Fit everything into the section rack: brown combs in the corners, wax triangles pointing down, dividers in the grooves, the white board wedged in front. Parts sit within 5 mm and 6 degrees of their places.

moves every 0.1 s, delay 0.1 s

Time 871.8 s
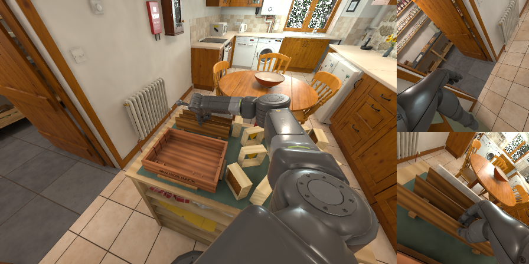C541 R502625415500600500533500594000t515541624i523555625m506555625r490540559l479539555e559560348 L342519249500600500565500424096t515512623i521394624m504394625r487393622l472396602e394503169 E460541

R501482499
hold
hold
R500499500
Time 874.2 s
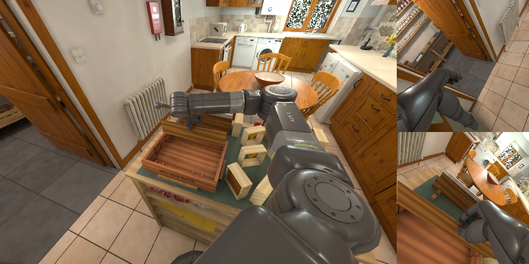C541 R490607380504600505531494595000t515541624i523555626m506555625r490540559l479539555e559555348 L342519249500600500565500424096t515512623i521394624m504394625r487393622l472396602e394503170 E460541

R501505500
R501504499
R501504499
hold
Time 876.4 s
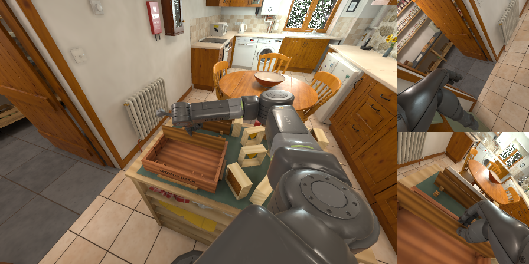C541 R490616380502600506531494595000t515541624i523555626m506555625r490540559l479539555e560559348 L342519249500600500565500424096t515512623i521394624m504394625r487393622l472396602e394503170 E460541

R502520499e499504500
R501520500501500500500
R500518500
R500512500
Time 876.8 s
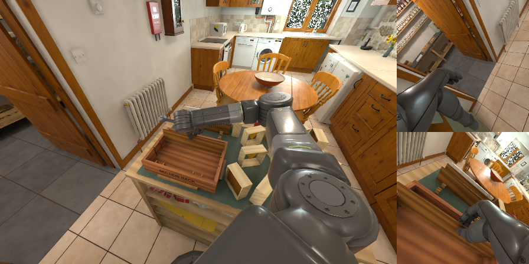C541 R490623380501600506531494595000t515541624i523555626m506555625r490540559l479539555e559560348 L342519249500600500565500424096t515512623i521394624m504394625r487393622l472396602e394503170 E460541

R501508500
R501504500
hold
R500500499
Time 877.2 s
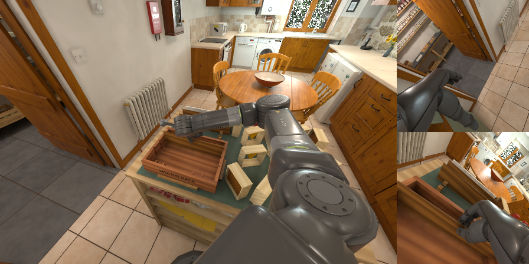C541 R490627380501600507531493595000t515541624i523555626m506555625r490540559l479539555e559562348 L342519249500600500565500424096t515512623i521394624m504394625r487393622l472396602e394503170 E460541

hold
hold
hold
Rt501504499i500498499m500498499
R501500499t499500500i500499500m500499500
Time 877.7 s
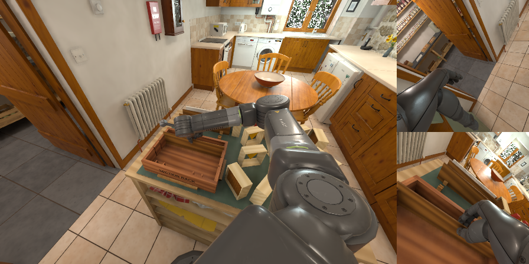C541 R490628380501600507531493595000t515541624i523555626m506555625r490540559l479539555e558562348 L342519249500600500565500424096t515512623i521394624m504394625r487393622l472396602e394503170 E460541

Rt500499500i500501500m500501500
R501497500t500499500i500502500m500502500
R501486500t500498500i500503500m500503500
R501472501t500497500i500503500m500503500
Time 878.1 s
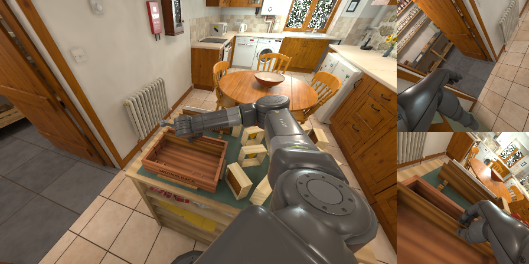C541 R490628380501600507531493595002t515539625i524556626m506556625r490540559l479539555e559562348 L342519249500600500565500424096t515512623i521394624m504394625r487393622l472396602e394503170 E460541

R502457503t500492500i500507500m500507500r500500502l500500502
R504449510i500505500m500505500e508480499
R510454527499500500500r500500502e510481498
R516467545498500500500r500500502l500500502e509484498
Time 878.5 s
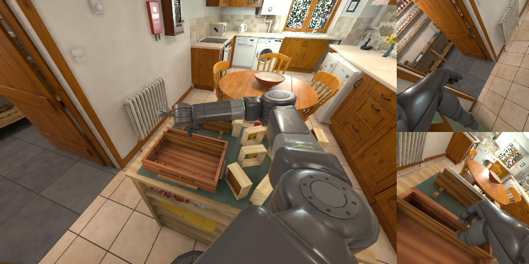C541 R491611383501600507531493595016t515532625i524563626m506563625r490540561l479539557e562556348 L342520249500600500565500424096t515512623i521394624m504394625r487393622l472396602e394503170 E460541

R521483557497501500500r500500502
R522492561497501501500r500500502l500500502
R522501562498501501500r500500502
R522510560498501500500r500500502
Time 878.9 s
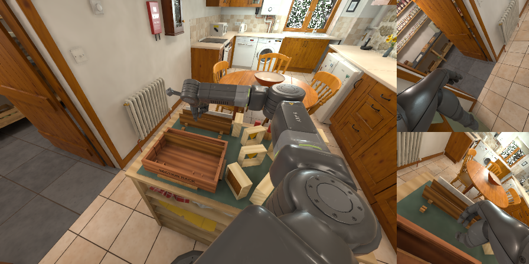C541 R498604405500600502532498595017t515531625i524563626m506563625r490540564l478539559e562553347 L342519249500600500565500424096t515512623i521394624m504394625r487393622l472396602e394503170 E460541

R519520553499500500500
R515528544499500501500r500501501
R510530528e486509503
R506527514
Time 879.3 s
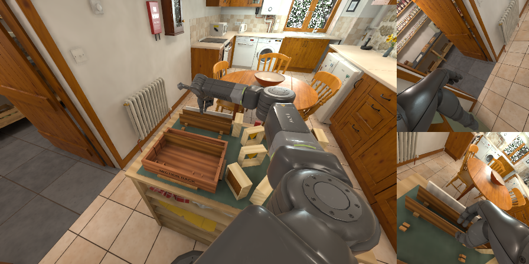C542 R506612426500600499532501595017t515531625i524563626m506563625r490540566l479539559e556557349 L342519249500600500565500424096t515512623i521394624m504394625r487393622l472396602e394503169 E460541

R502517504
hold
R500499499
hold
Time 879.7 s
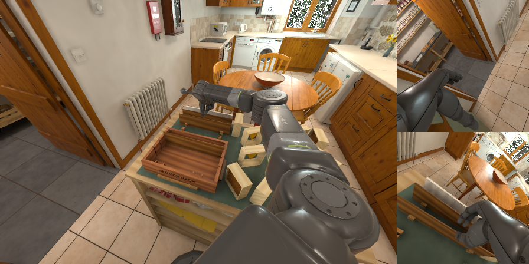C542 R506618428500600500532501595017t515531625i524563626m506563625r490540566l479539559e555559349 L342519249500600500565500424096t515512623i521394624m504394625r487393622l472396602e394503169 E460541

hold
R500506499
R500512499
R501517499
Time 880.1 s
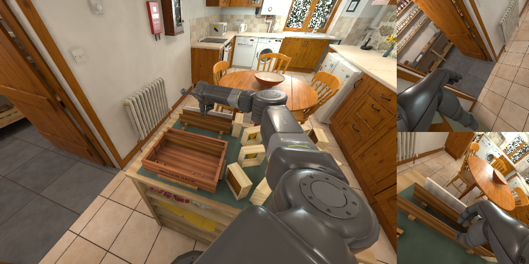C541 R506620428500600500532500595017t515531625i524563626m506563625r490540566l479539559e555559349 L342519249500600500565500424096t515512623i521394624m504394625r487393622l472396602e394503170 E460541

R501517499
R500516499
R500514499
R500511499
